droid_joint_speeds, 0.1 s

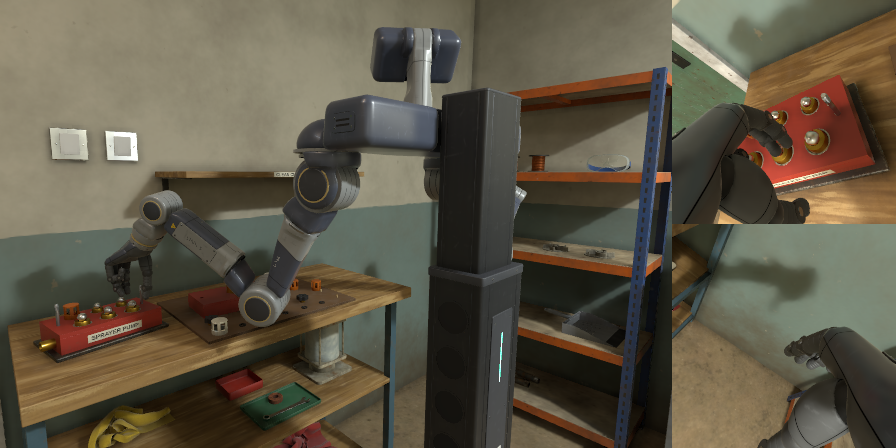R joints 95 50 -17 69 52 -104 -64, 231 -662 114, 0 0 -100, 100 0 0, 96, tips 15 -12 123, 21 106 124, 4 106 125, -13 107 122, -28 104 102. L joints 20 36 18 95 -3 -92 -13, 503 452 116, 0 0 -100, -90 -44 0, 52, tips 15 -14 124, 24 -81 125, 7 -80 126, -10 -41 64, -22 -40 58. Torso joints 576. Base. Camera -487 698 398, 74 -66 -13, -67 -74 0

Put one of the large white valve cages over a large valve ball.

[0.00, 0.00, 0.00, 0.00, 0.00, 0.00, 0.00, 0.00, 0.000, 0.000, 0.000, 0.000, 0.000, 0.000, 0.000, 0.000, 0.000, 0.000, 0.000, 0.000, 0.000, 0.000, 0.000, -0.25, -0.63, 0.00, 0.78, 0.19, -0.18, 0.10, 0.46, 0.000, 0.000, 0.000, 0.000, 0.000, 0.000, 0.000, 0.000, 0.000, 0.000, 0.000, 0.000, 0.000, 0.000, 0.000, 0.000, 0.000, 0.000, 0.00]
